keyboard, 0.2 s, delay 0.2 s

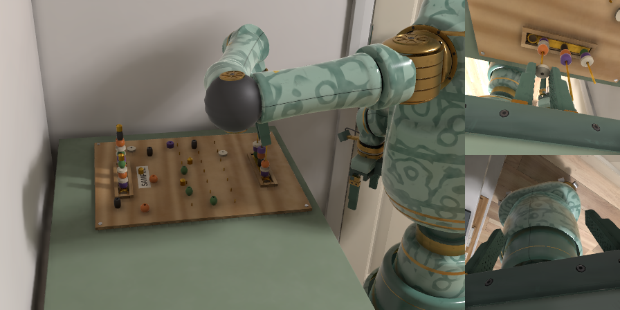R 360 868 1314, 0 100 0, 59 0 81, 110. L 88 632 1169, 23 97 5, -19 0 98, 19. Base. Camera 1583, 2 50 86, 100 -3 0

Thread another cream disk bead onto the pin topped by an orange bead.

L> f1 x19
